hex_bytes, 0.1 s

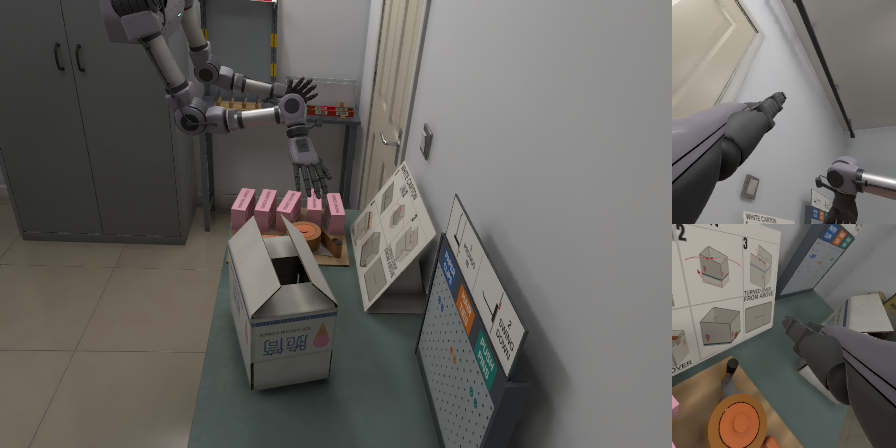R -21 737 1377, 1 100 3, 40 2 -92, 30, tips 56 104 74, 30 143 97, 5 154 102, -20 145 97, -44 120 88. L -106 656 1814, 1 1 -100, -53 85 0, 29, tips 56 -104 74, 30 -142 99, 5 -154 102, -20 -145 97, -44 -120 89. Base. Camera 1803, 4 53 84, 100 -8 0

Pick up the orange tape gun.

8038077FB800800800B108008008008008008008008008008008008008008008007F88047F880B7F2803B45800800800800800800800800800800800800800800800800800800
